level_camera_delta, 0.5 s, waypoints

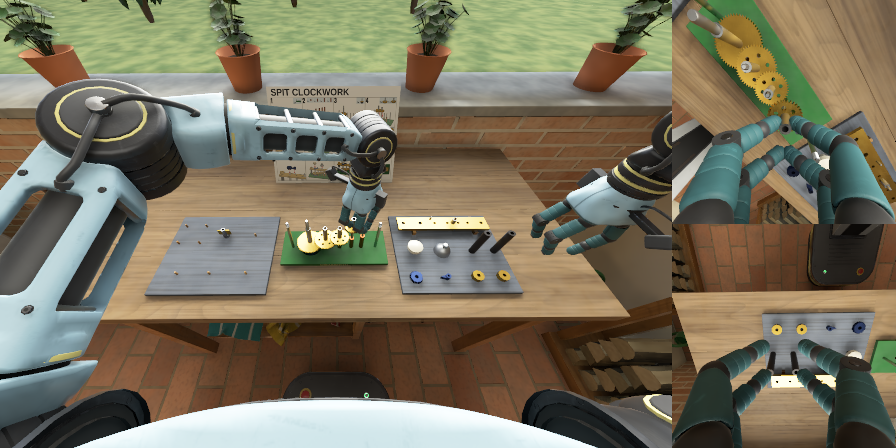R 406 345 230, 0 100 0, -100 0 0, 29, tips 19 -22 131, 19 22 131, -19 22 131, -19 -22 131. L 55 420 328, 0 100 0, 61 0 79, 6, tips 19 12 131, 19 -10 131, -19 -6 130, -19 6 130. Base. Head 0 52. Camera 552, 0 79 61, 100 0 0

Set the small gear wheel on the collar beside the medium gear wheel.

R499500500500500500499t500500500i500500500m500500500r500500500 L500538500500500500502t500502500i500498500m500498500r500502500 B500500500
